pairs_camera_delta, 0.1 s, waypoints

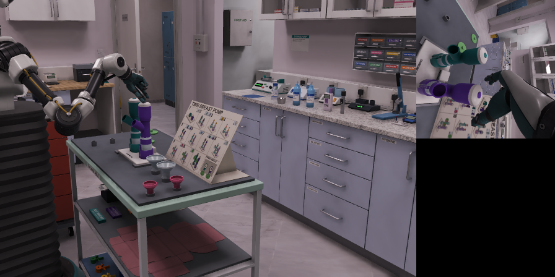R -289 -179 1871, 59 77 22, -4 -24 97, 95, tips 15 -8 124, 24 102 125, 6 101 126, -10 41 64, -22 39 59. Base. Camera 613, 0 -97 -26

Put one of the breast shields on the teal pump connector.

position x=+45 y=-10 z=-47 rotation rx=-4.2 ry=+3.2 rz=+9.6 grip=-1 thumb thumb_x=+0 thumb_y=+0 thumb_z=+0 index index_x=+0 index_y=+0 index_z=+0 middle middle_x=+0 middle_y=+0 middle_z=+0 ring ring_x=+0 ring_y=-1 ring_z=+1 little little_x=+0 little_y=+0 little_z=+0 | base forward=+0 left=+0 turn_left=+0.0
